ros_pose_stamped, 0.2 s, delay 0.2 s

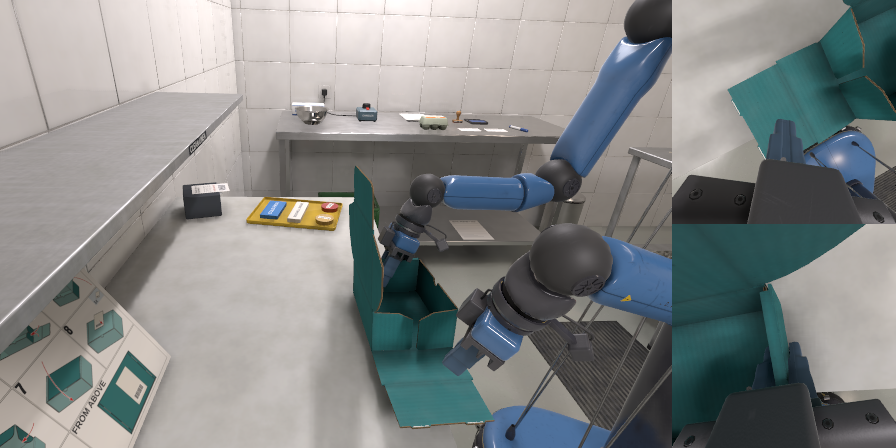R 616 -140 887, 41 12 -90, 1 -99 -13, 13. L 587 214 979, 29 -29 -91, -61 -79 6, 0. Base. Camera 808 613 1387, -10 -90 -43, -99 10 3
right_pose: {position: {x: 0.6161, y: -0.1395, z: 0.8871}, orientation: {x: -0.976, y: 0.010, z: -0.209, w: 0.066}}
right_gripper: {position: 0.0132}
left_pose: {position: {x: 0.5869, y: 0.2137, z: 0.9788}, orientation: {x: 0.927, y: -0.310, z: 0.187, w: 0.094}}
left_gripper: {position: 0.0000}
base: {forward: 0.0000, left: 0.0000, turn_left: 0.000}

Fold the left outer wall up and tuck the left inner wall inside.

right_pose: {position: {x: 0.6162, y: -0.1393, z: 0.8847}, orientation: {x: -0.976, y: 0.011, z: -0.209, w: 0.067}}
right_gripper: {position: 0.0002}
left_pose: {position: {x: 0.5949, y: 0.2683, z: 0.9392}, orientation: {x: 0.944, y: -0.141, z: 0.206, w: 0.217}}
left_gripper: {position: 0.0005}
